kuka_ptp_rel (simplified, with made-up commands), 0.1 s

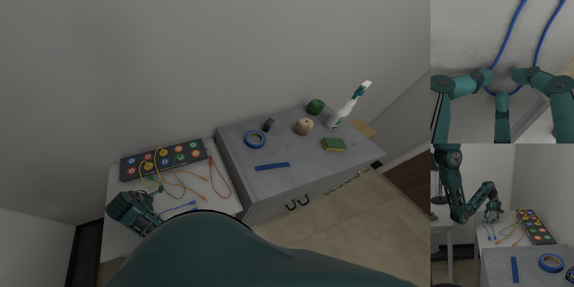R joints -46 6 118 -19 -104 -143, 306 222 23, -24 -1 -97, -97 -2 24, 26, tips 0 -21 152, 19 11 152, -19 11 153. Torso joints 647. Base. Camera 103 -17 735, 59 -14 -79, -23 -97 0

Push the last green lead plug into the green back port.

PTP_REL {A1 0.09, A2 0.48, A3 0.40, A4 -0.04, A5 -0.81, A6 -0.37}
GRIP(26.3)
